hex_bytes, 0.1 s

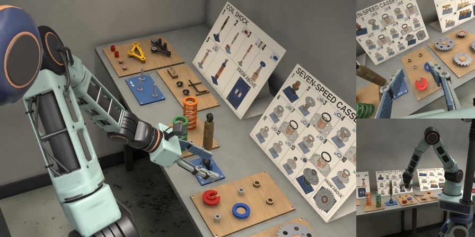R 94 886 867, 79 60 14, 16 2 -99, 69. Base. Camera 1053, 1 64 77, 100 -1 0

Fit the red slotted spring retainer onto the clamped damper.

7517E58997FD7967E4838800800800
